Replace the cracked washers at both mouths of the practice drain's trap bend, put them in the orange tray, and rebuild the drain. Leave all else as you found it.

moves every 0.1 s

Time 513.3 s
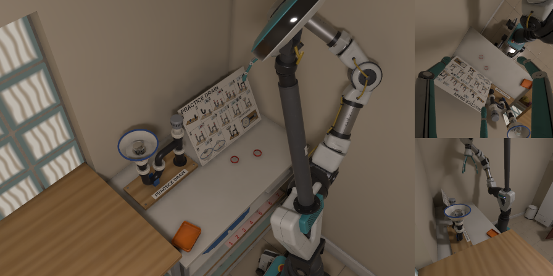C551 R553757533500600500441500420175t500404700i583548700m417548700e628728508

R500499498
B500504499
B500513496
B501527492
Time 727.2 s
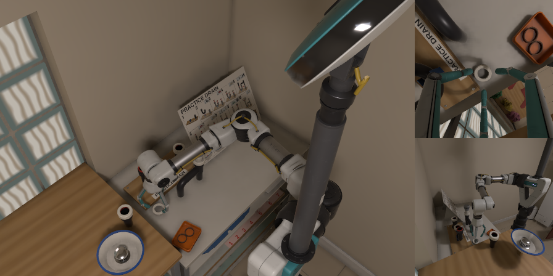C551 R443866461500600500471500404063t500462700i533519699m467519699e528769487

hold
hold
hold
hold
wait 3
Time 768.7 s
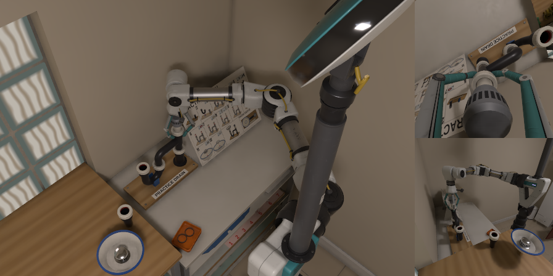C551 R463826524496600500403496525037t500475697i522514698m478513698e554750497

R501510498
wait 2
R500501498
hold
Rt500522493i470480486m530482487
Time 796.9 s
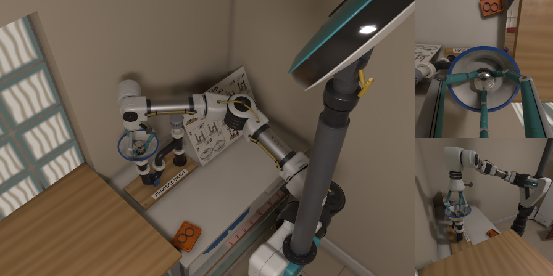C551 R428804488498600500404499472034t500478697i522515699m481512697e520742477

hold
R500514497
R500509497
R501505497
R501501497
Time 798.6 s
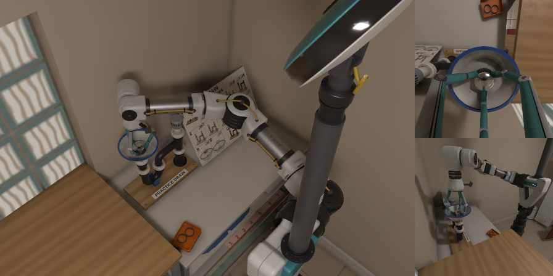C551 R428804488500600500404500471036t500477698i520513699m478513699e520741477

R500498498t500498500i502501500m499501500
R500498498t500494500i506503500m496502500
Rt500488500i510505500m490506500
R500496499t500488501i511505500m490506500
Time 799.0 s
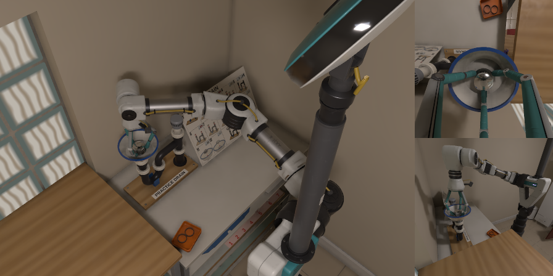C551 R428803487500600500404500471049t500469698i526516699m473516699e520741477

R500487499t500492501
R501476498e496489493
R503463496t500498500e499482491
R506456493t500499500e501478491
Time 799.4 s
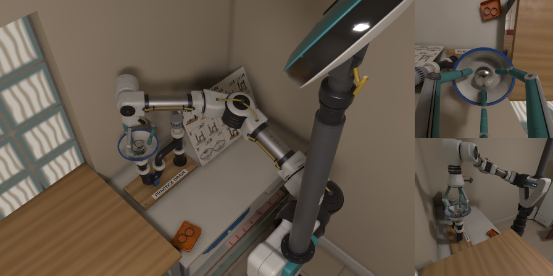C551 R429797487500600500404500471064t500461699i534519699m467520699e519738475

R513455486
R520459478
R525463475
R526465474
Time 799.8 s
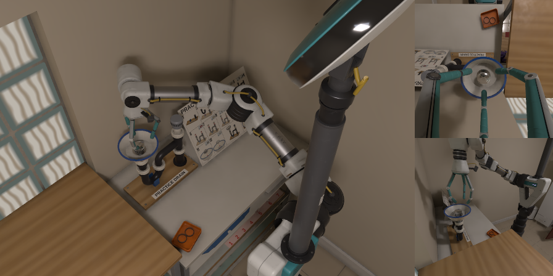C551 R434782482500600500404500471065t500461699i534519699m467520699e525730476

R522471478
R516478482
R509487490e506492500
hold
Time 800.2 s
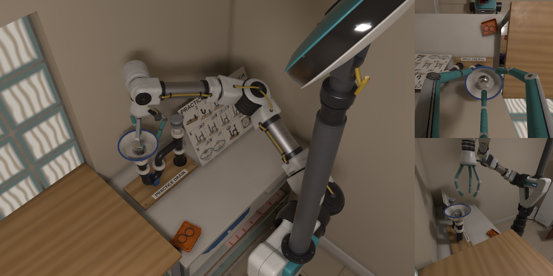C551 R441774476500600500404500471065t500461699i534519699m467520699e530725478

R501498497
hold
hold
hold
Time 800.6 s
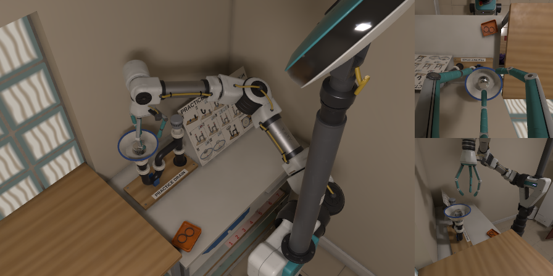C551 R441774476500600500404500471065t500461699i534519699m467520699e530724478

hold
hold
hold
R500499499
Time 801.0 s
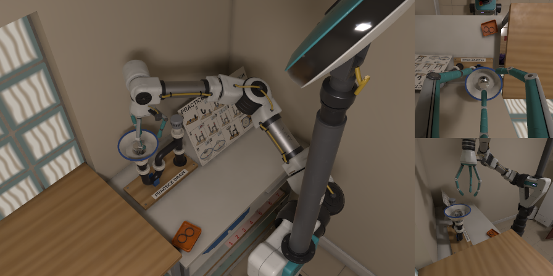C551 R441774476500600500404500471065t500461699i534519699m467520699e530724478

hold
hold
hold
hold
hold
hold
hold
R500499498
done
